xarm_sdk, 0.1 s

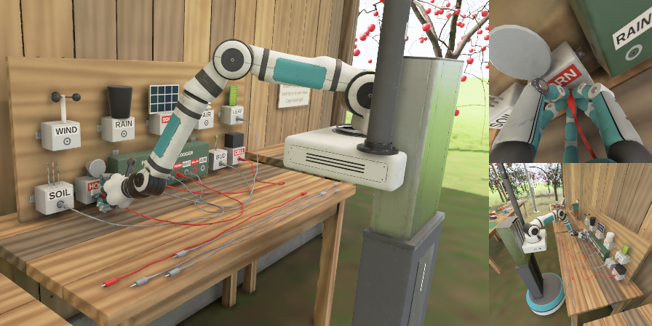R 742 341 53, 92 0 -39, -39 0 -92, 14, tips 0 -16 141, 15 -3 145, 10 12 144, -7 12 143, -14 -3 145. Base. Camera -370 1099 514, 58 -78 -25, -79 -60 6
arm.set_servo_cartesian([741.8, 341.1, 52.9, -113.2, 0.1, -89.8])
arm.set_gripper_position(76)
arm.move_thumb(0.0, -16.2, 141.1)
arm.move_index(15.2, -2.8, 145.2)
arm.move_middle(9.6, 12.2, 143.5)
arm.move_ring(-6.6, 11.9, 142.5)
arm.move_little(-14.0, -2.8, 145.1)
base.move(0.0, 0.0, 0.0)

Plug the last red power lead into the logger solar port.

arm.set_servo_cartesian([727.8, 340.5, 55.4, -113.2, 0.1, -89.7])
arm.set_gripper_position(82)
arm.move_thumb(0.0, -17.6, 141.8)
arm.move_index(15.5, -3.1, 145.3)
arm.move_middle(9.6, 13.2, 143.5)
arm.move_ring(-8.2, 12.9, 143.0)
arm.move_little(-13.9, -3.3, 145.1)
base.move(0.1, 0.0, 0.0)
